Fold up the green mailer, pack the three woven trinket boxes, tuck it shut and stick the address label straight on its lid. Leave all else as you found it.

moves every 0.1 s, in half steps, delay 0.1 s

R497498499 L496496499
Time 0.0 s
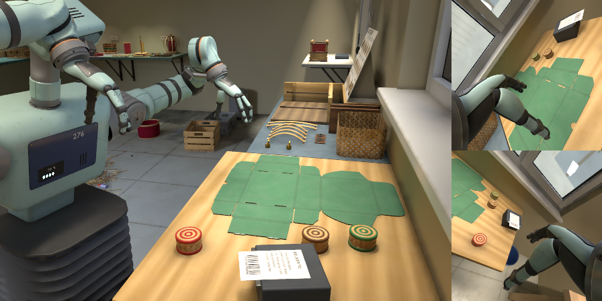C520 R445542408500600500585500447081t513490603i518589604m503590605e386507357 L502565495500600500415500553081t513510603i518411604m503410605e467553573

B502503503
B506512510
B511525520
B516536529
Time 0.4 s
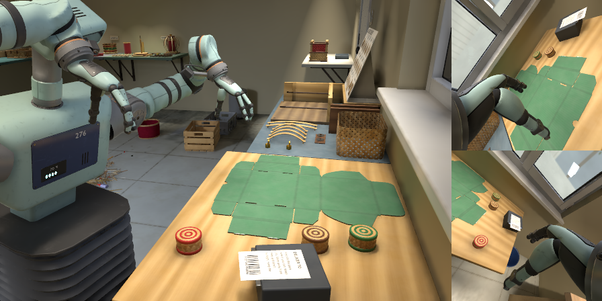C520 R448542410500600501586500449081t513490603i518589604m503590605e390507358 L503564498500600500414500551081t513510603i518411604m503410605e468553576

L511504513 B520545537
B523552543
B524555545
B524555545
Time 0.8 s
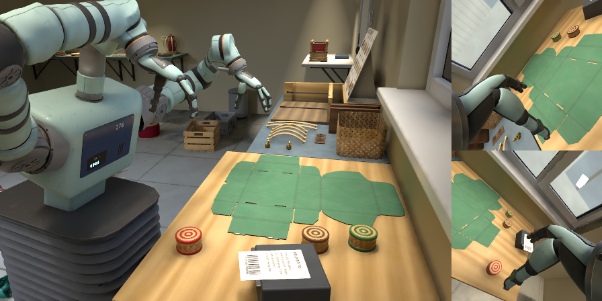C520 R476543435500600500592500460081t513490603i518589604m503590605e419507373 L520565529500600500408500540081t513510603i518411604m503410605e473553598

B523553544
B521548540
B517540533
R492496494 B513530525
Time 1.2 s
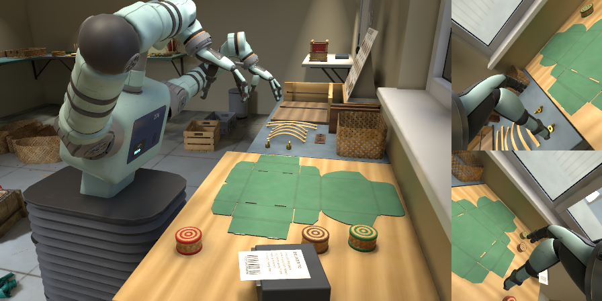C520 R500543464500600500596500472081t513490603i518589604m503590605e453507396 L532566563500600499404500528081t513510603i518411604m503410605e477553626

B509519516
hold
hold
hold
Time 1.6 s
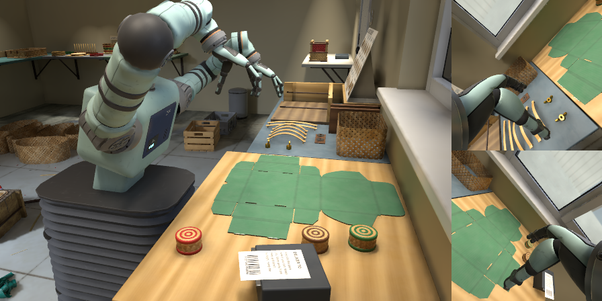C520 R506542473500600500597500476081t513490603i518589604m503590605e465507405 L534565573500600499403500524081t513510603i518411604m503410605e477552637

hold
hold
hold
hold
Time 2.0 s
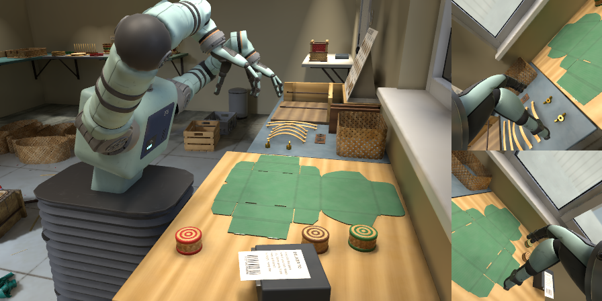C520 R506542473500600500597500476081t513490603i518589604m503590605e465507406 L534565573500600500403500524081t513510603i518411604m503410605e477553636

hold
hold
hold
R498496501 L498496501
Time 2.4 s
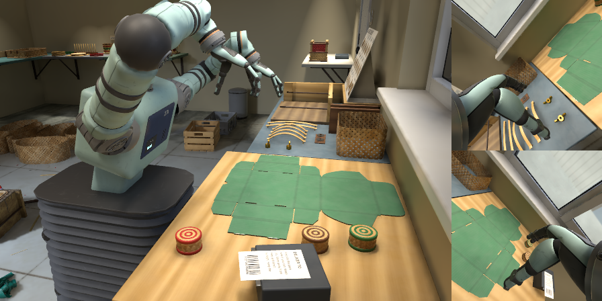C520 R505542472500600500597500476081t513490603i518589604m503590605e465507406 L534565572500600500403500525081t513510603i518411604m503410605e477553636

R496486499e494488502 L496486501e496484499
R494470500499500498500e484468503 L494468500499500498500e490462501
R489456499e478452505 L491454499e484442501
R489448499e478448505 L491446499e484432501
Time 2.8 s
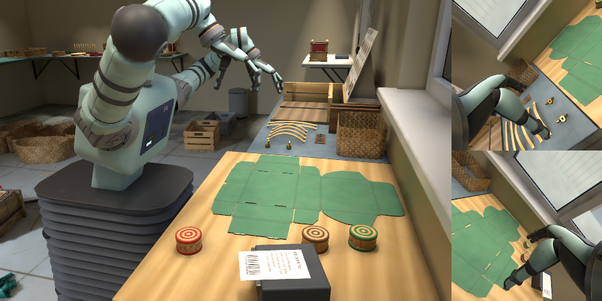C520 R505538473500600500597499476081t513490603i518589604m503590605e463504406 L534561573501600499403501524081t513510603i518411604m503410605e476549637

R496444499e481450506 L494444500e485430500
R499454498e485454505 L497452499e487434500
R501462497e486458502 L499460498e485438500
R501462497e486458502 L499460498e485440500
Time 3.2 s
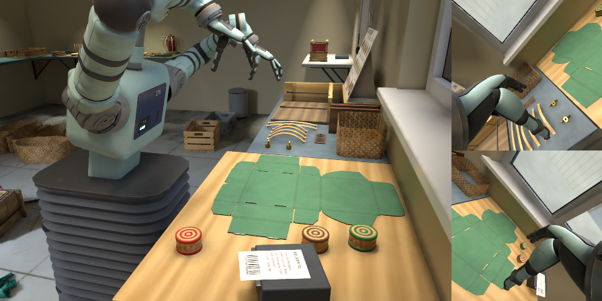C520 R504527473500600499597499476081t513490603i518589604m503590605e458492408 L533550573500600499403501525081t513510603i518411604m503410605e472535637

R499462496e488460502 L497460499e487440500
R497458497e489458504 L497458499e487436498
R497458499e489458504 L497458499e487436498
R499460498e489458504 L499460498e489436497
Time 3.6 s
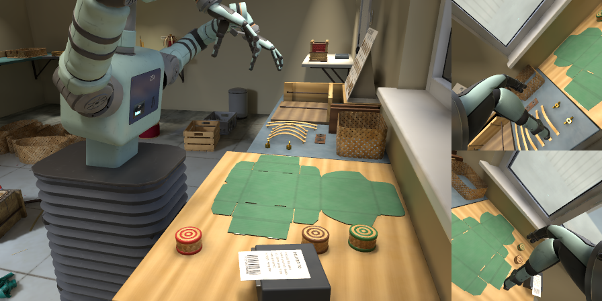C520 R505518473500600500597499476081t513490603i518589604m503590605e455482408 L533541573500600499403500525081t513510603i518411604m503410605e469521637

R501462497e490458503 L499460498e488434495
R501468497e492460502 L499466498e486432496
R501480497e496470501 L499480498500500500500e489442497
R499494498501500502500e500486500 L499492498e497472497
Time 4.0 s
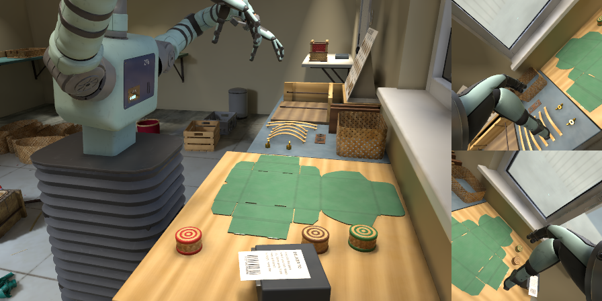C520 R505511473500600500597499476081t513490603i518589604m503590605e452473409 L534534573500600499403500524081t513510603i518411604m503410605e466507636

R499500498 L499498498e501494497
L499498498500500500500e502504499
hold
hold
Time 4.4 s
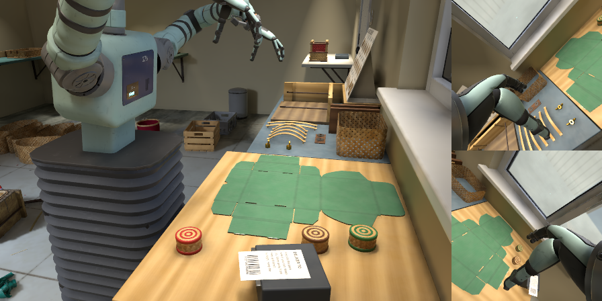C520 R506511472499600500597501476081t513490603i518589604m503590605e452471410 L534534573500600500403500525081t513510603i518411604m503410605e465503636

hold
R496496501502498499500
R500502506506496500500
R505508515509494503500
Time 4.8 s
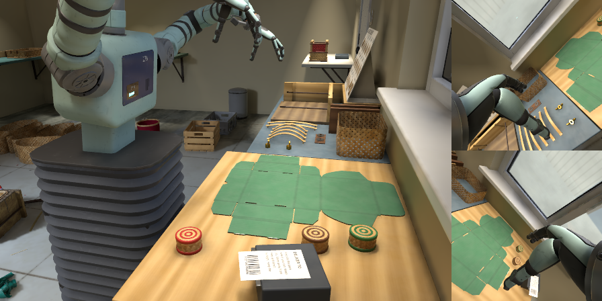C520 R506511473499600501597501477081t513490603i518589604m503590605e452471409 L534534573500600499403500525081t513510603i518411604m503410605e466504636

R508514525514490506500e515512501
R510518537521488506500e517514501
R509522548528486508500e524524497
R507524556537484509500e528532495 L496494499
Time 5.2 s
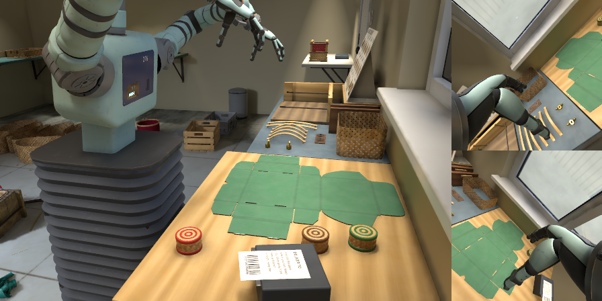C520 R508515481494599513599508485081t513490603i518589604m503590605e456474410 L534534573500600500403500525081t513510603i518411604m503410605e466504636

R508522565543484511500e532540494
R508518573553484515500e536546495
R508510579562486516500e536552493
R506498580569490520500e538562494
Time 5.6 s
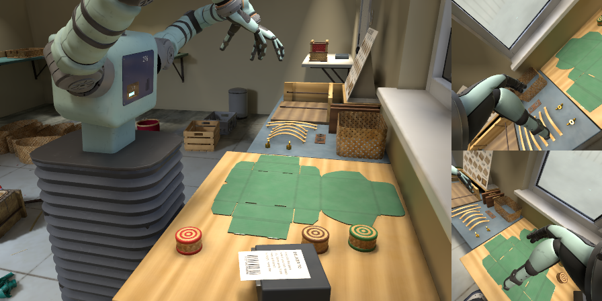C520 R510520497481587545598521502081t513490603i518589604m503590605e463482409 L534534573500600499403500525081t513510603i518411604m503410605e466504636

R510484579579494523500e537572492
R520470569586500525500e532576490
R531456553593508527500e531586492
R546444532599516529500e527594492
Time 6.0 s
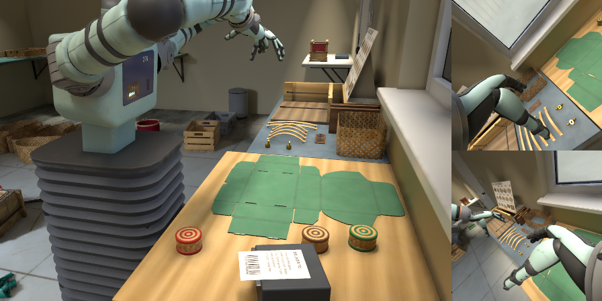C520 R513515515467542584593532521081t513490603i518589604m503590605e470496408 L534534573500600499403500525081t513510603i518411604m503410605e466504636

R564440503603524534500e521598493
R587446468604534538500
R606462431608544541500
R618486396609550545500e503614503
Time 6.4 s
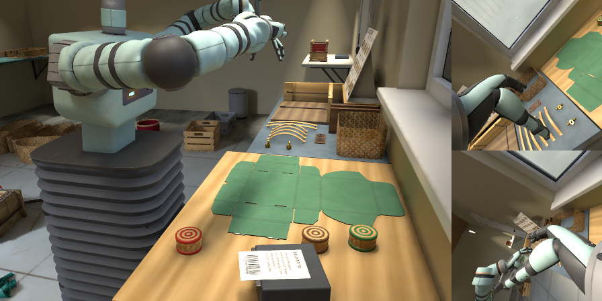C520 R531501514486464592589537528081t513490603i518589604m503590605e475516407 L534534573500600499403500525081t513510603i518411604m503410605e465504636

R624512362614554554500e499612509
R623536337630550572500e497598518
R605550341645534582500e499574523
R577558366649516574500e502552527
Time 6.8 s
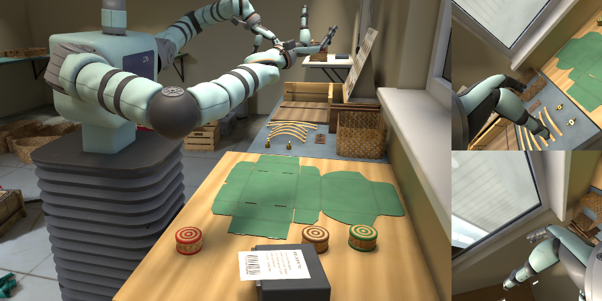C520 R560503481544413524578550538081t513490603i518589604m503590605e475538408 L534534572500600499403500525081t513510603i518411604m503410605e466504636

R555564396648508562500e506536525
R539572418645508555500e508528527
R528584435643510547500e506526525
R517592448637516541500e505524523
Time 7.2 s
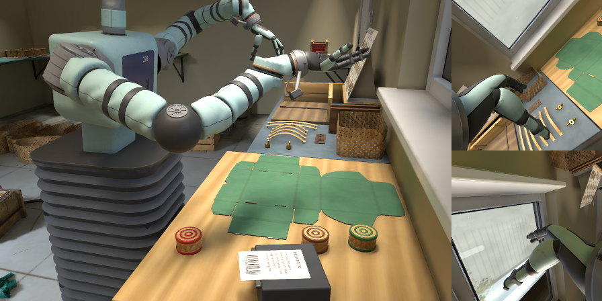C520 R573521457575465444564516575081t513490603i518589604m503590605e476547413 L534534573500600499403500525081t513510603i518411604m503410605e466504636

R505598463630524541500e505522523
R497608470623528545500e502520520
R489610472608530550500e500516513
R481600479585524551500e497512505
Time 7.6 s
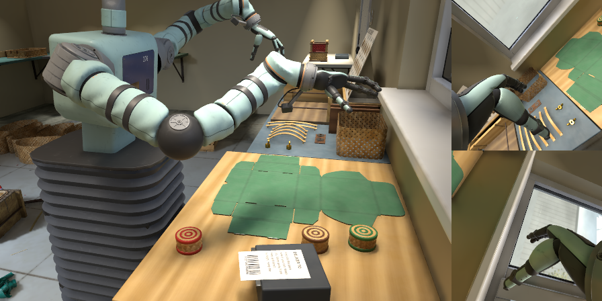C520 R574547448560551438579473554081t513490603i518589604m503590605e476552417 L534534573500600500403500525081t513510603i518411604m503410605e466504636

R476586483566516548500e496510499
R473570488554510546500e495506497
R471556494548506539500e495506497
R473542500542504533500e495504497
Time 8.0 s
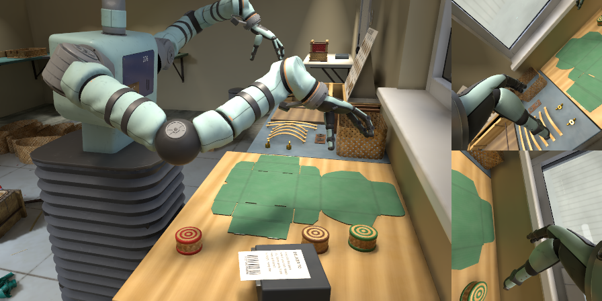C520 R568568446527591468593483532081t513490603i518589604m503590605e475555417 L534534573500600500403500525081t513510603i518411604m503410605e466504636

R473532502536502528500
R476522503531502524500
R480514504522502518500
R486508502517500514500
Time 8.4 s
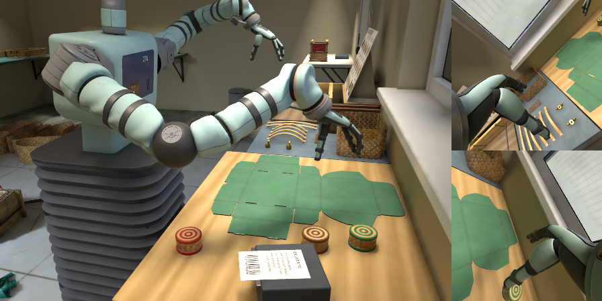C520 R562575448507600493596495527081t513490603i518589604m503590605e473556417 L534534573500600499403500525081t513510603i518411604m503410605e465504636

R490504501511500509500
R494500500
R496498499503500501500
hold
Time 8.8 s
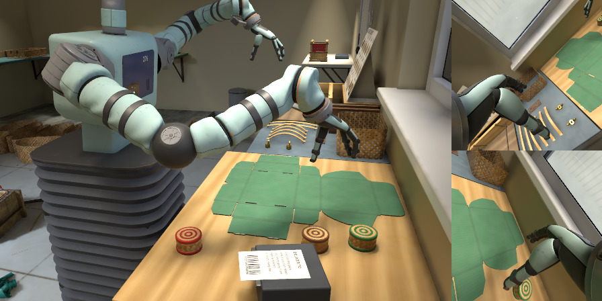C520 R561576448501600500596499527081t513490603i518589604m503590605e473557417 L534534573500600500403500525081t513510603i518411604m503410605e465504636

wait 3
R497496499
R496494499
hold
hold
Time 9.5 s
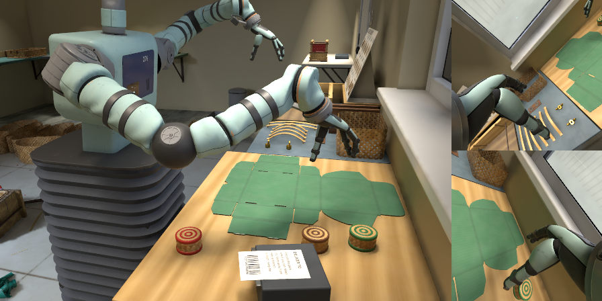C520 R561576449501600500596499527081t513490603i518589604m503590605e473557416 L534534573500600500403500525081t513510603i518411604m503410605e465504636

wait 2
Li499500500m500510501
Li497500500m500537490
Li496500500m501549470
Li496500500m502538462
Lm502518470
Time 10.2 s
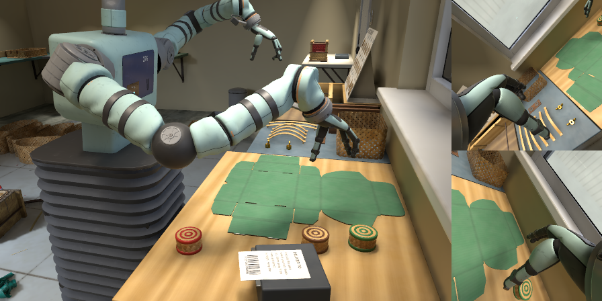C520 R561576449501600500596499527081t513490603i518589604m503590605e473557416 L534534573500600500403500525069t513510603i515411604m504446595e465504636

Lm501505486
Lm500502494
Lm500500496
Lm500500497
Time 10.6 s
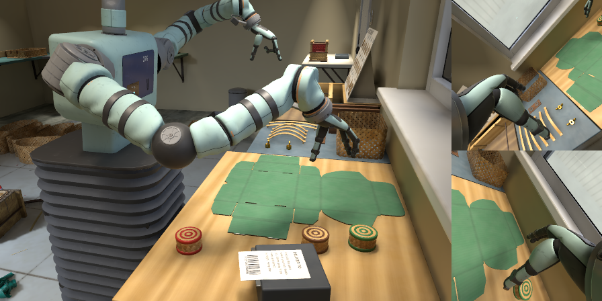C520 R561576449501600500596499527081t513490603i518589604m503590605e473557416 L534534573500600500403500525060t513511603i513412604m505464566e465504636

Le506504498
Le511514501
Le515518500
R497496499 Le517526501
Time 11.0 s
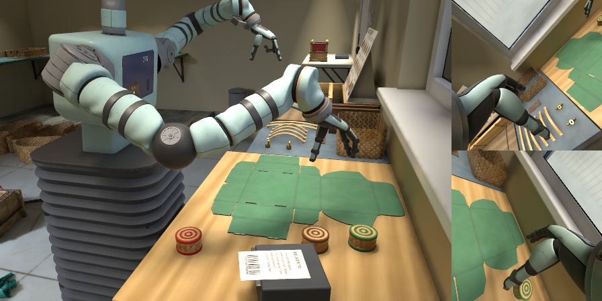C520 R561576449501600500596499527081t513490603i518589604m503590605e473557416 L534534573500600499403500525060t513511603i513412604m505464563e467506636

R498500501t500502501i500498501m500498500 L499500498t500498501i500502501e525540500
R513520521499498498500t500507501i500493501m500492500 L516522478501510497500t500493501i500507499e543544491
R530544543499494498500t500511501i500489501m500488500 L534548454502520493500t500490498i500512494e559554481
R538556553500494500500t500513500i500488500m500488500 L545560442503526491500t500488494i500513489
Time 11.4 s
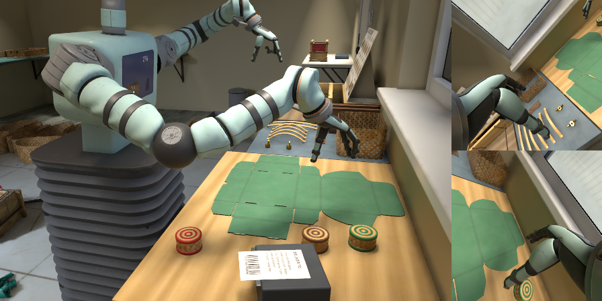C520 R562578451502600500596498528081t513492604i518586605m503587605e474557418 L536536571501600500404501527057t513509604i513416605m505464563e473514636

R539558557500494500500t500512500i500489500m500488500 L547562437503528489500i500510488
R539558557501492497500t500506500i500497500m500498500 L545562437503526489500i500503494
R536558556501492497500t500503500i500499500m500499500 L543562438503526489500t497502492i500502496
R527560544499494498500t500504500i500499500m500499500 L543562438503526489500
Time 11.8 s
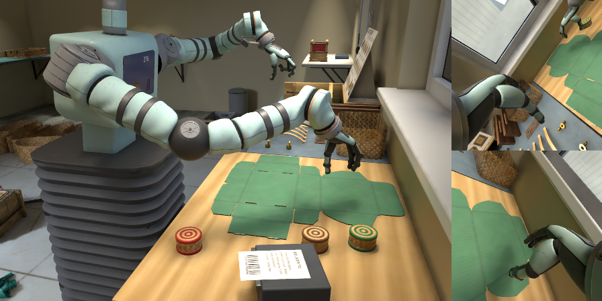C520 R571592463501600501594499533054t513506604i518573606m504573605e480557431 L547550558507600502411506546032t514491605i513430593m505464563e487531629

R517564528t500514499i500492500m500494500 L544562440503526489500t499501488
R508566512t500501500i500499500m500499500 L544562440503526489500t499499493
R499562503i500499500m500498500 L546564439501526489500t500496495e525576440
R496550499 L546564439501526489500t499498501i500503500m500500499e520568437
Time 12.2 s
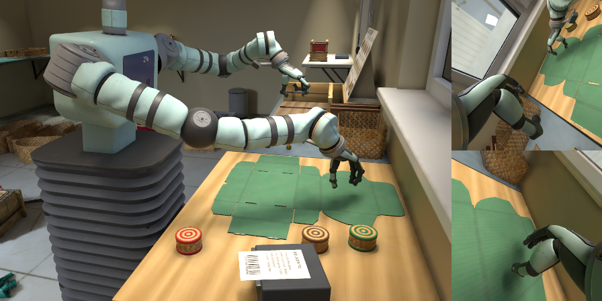C520 R576606470501600500593499536043t513514604i518569606m504571605e483556444 L557564545515599502423511563033t513493593i513431591m505464563e496547617

R495534497 L545564442503526489500t500501500i500501500e518556438
R481514500 L545562444503526489500t500499499i500499500
R464510499 L547564443503526489500i500499500
R459510496t502496501 L550564440503526489500i500499500m500500501
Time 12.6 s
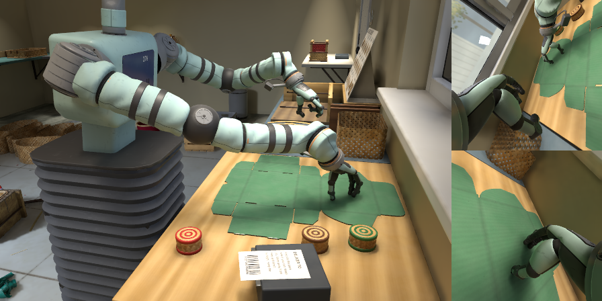C520 R575614470502600500593498536046t511512604i518570606m504571605e483557446 L568579532522598500438514577031t513491592i513432591m505464562e500559604

R456510495t503493501 L548564441501524489500
R455510497t503490501 L539566450501520491500
R456510499t504487501 L529566459502516493500
R455510497t504485501 L519564473500510494500
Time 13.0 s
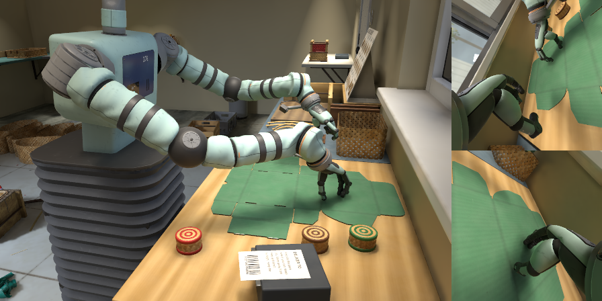C520 R568614470502600500593498536041t511517604i518570606m504571605e476566437 L578593519528596497455516588030t513490591i513431591m505464563e504564590

R457510497t505485501 L507562483499504496500
R472510498t504485500 L499562490
R487510498t505486500 L498558492
Rt504487499 L499538496
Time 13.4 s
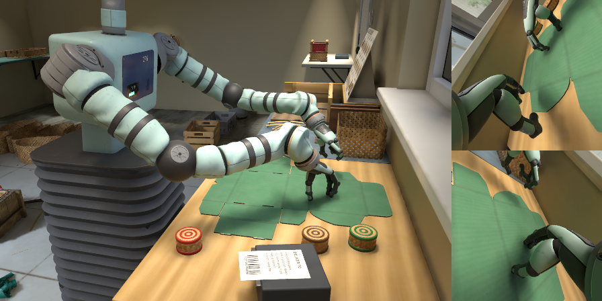C520 R561613470502600500593498536048t512510605i518570606m504571605e471571433 L581608514530595495460517590030t513490591i513431591m505464563e503569583

Rt504489499 L497512499
R492510496
R492510496501500497500t502498500i500499500m500499500
R492510496t501505501i500496500m500498500
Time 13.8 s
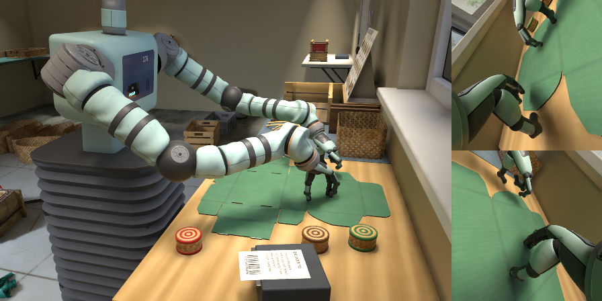C520 R561614470501600500593499536051t513507604i518570606m504570605e471571433 L581613513530595495459517590030t513490591i513431591m505464563e502571581

Rt501511500i500493499m500496499
Rm500497500
Rt500499500i500504500m500502500
L501498497
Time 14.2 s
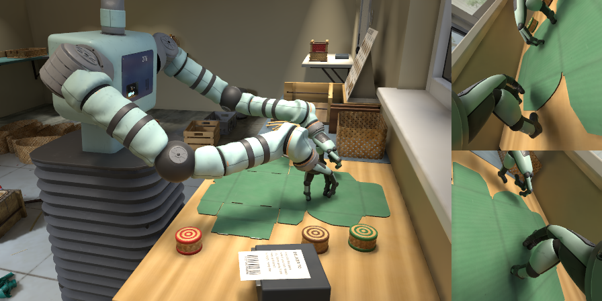C520 R560614470501600500593499536043t513510604i518564605m504567605e471571432 L581613513531595496459517590030t513490591i513431591m505464563e502571581

Rt500497500
L500496500
Rt501498501
R497498499500500500500 L497498499
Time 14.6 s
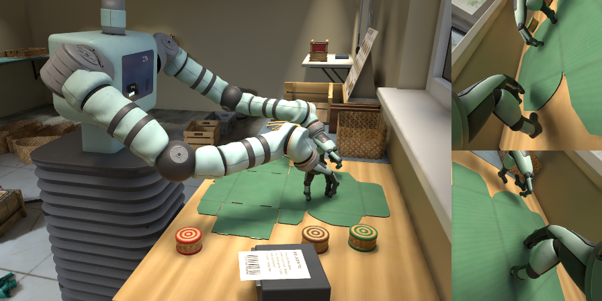C520 R560614470501600500593499536049t512508604i518570605m504570605e471571432 L581613513530595496459517590030t513490591i513431591m505464563e502571581

Ri500501500
hold
hold
hold
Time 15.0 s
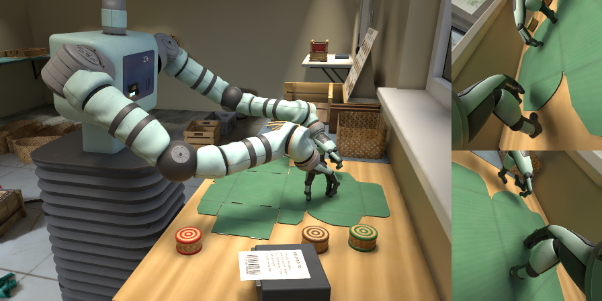C520 R561614470501600500593499536051t513507605i518571605m504570605e471571433 L581613513530595496459517590030t513490591i513431591m505464563e502571581

R493506498501500497500 L497496499
R491512497 L497496497
hold
R495514497 L499498498500502500500
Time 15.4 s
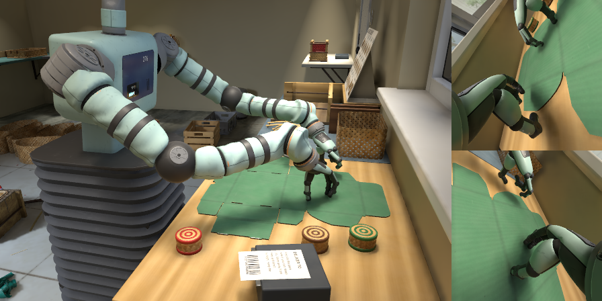C520 R560613471502600501593498536049t512509605i518571605m504570605e471572432 L581612513531595495459517590030t513490591i513431591m505464563e502571581

hold
R495514497501500497500t502496500
Rt503496500
hold
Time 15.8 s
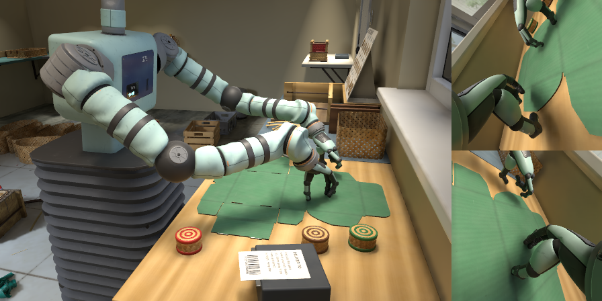C520 R560614471501600500593499536049t511509604i518571605m504570605e471572432 L581613513531595495460517590030t513490591i513431591m505464563e502571581

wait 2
Rt504495501 L497496499
hold
Rt505495501
hold
Rt505494500
hold
R488514495t505494500
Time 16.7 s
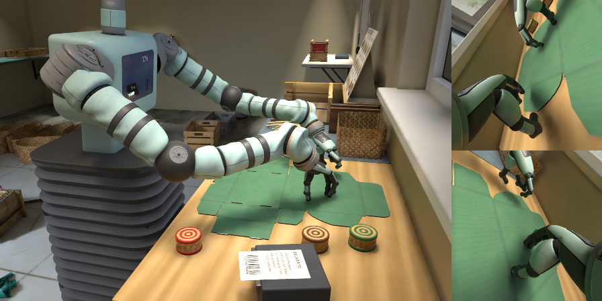C520 R560614471501600500593499537049t512509604i518571605m504570605e471572432 L581612513530595495460517590030t513490591i513431591m505464563e502571581

R475512493
R465512494t506492501
R460514494t505491501
R468514493t505490501
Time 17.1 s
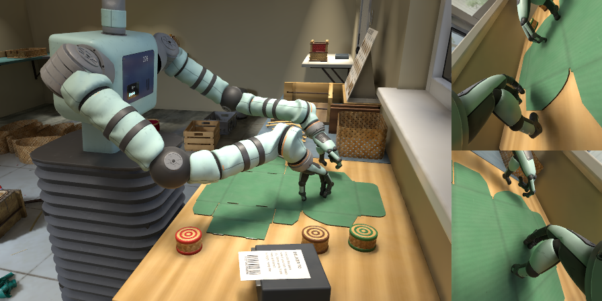C520 R556614470502600501593498537046t513512604i518571605m504570605e468574430 L581612513530595495460517590030t513490591i513431591m505464563e502571581

R482514495t504488500
Rt503486500
Rt503485500
Rt503484500
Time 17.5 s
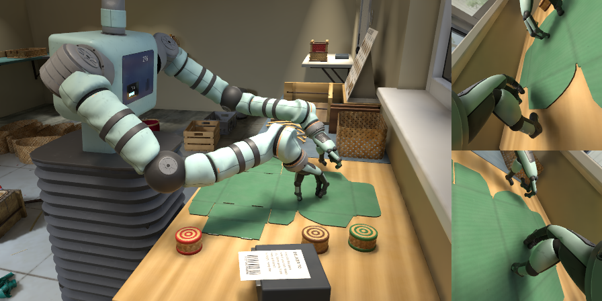C520 R554613470502600501593498537045t514513604i518571605m504570605e465576428 L581612513530595495460517590030t513490591i513431591m505464563e502571581

Rt503483499 L497504499
R495514497t503482499 L500514500
Rt502484499 L502522499
R495514497t502485499 L503524497
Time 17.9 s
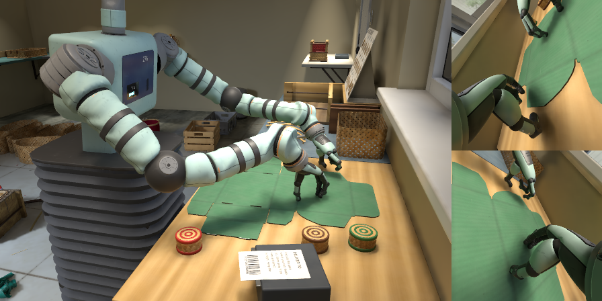C520 R554614470502600501593498536049t514508604i518571605m504570605e466575428 L581615513530595495460517590030t513490591i513431591m505464563e502571581

Rt501486499 L500518494
L496512487t500501500
L496512480
Rt501495500 L498510480
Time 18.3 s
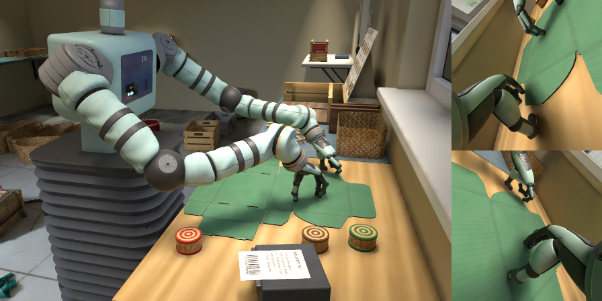C520 R553614470502600501593498536056t514501604i518571605m504570605e466575429 L581617512531595495460517590029t510489591i513431591m505464563e502571578

Rt501497500 L496510482t504501500
Rt500499500 Lt505501500
Rt500501500 Lt506501500
Rt500502500 Lt507501500
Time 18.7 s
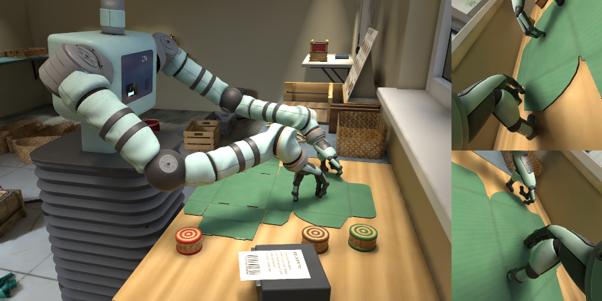C520 R553614470502600501593498536057t514501604i518571605m504570605e466575429 L581617510530595496460517590029t509489590i513431591m505464563e502571577

Rt500503500 Lt508502500
Rt499504500i500499500m500500501 L499506496t508502500
Rt499505500 L497502499t509502500
Rt499506501 L498498501
Rt498507500 L498496501t506502500
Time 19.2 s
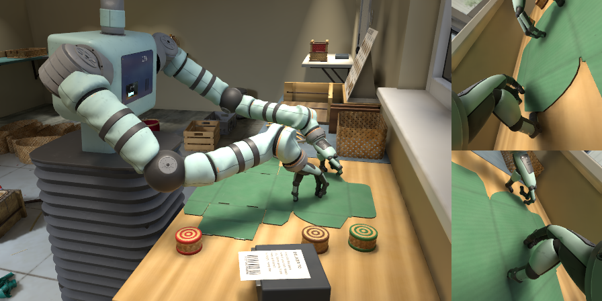C520 R553614470502600501593498536056t514502604i518571605m504571605e466576429 L580617509530595496460517590029t514489591i513431591m505464563e503571577

Rt498509500 L499496498497500499500
Rt498510500 L499492498495500497500
Rt497511500m499500500 L497490499492500496500t501501500
Rt497512500 L497490499492500494500t496500500
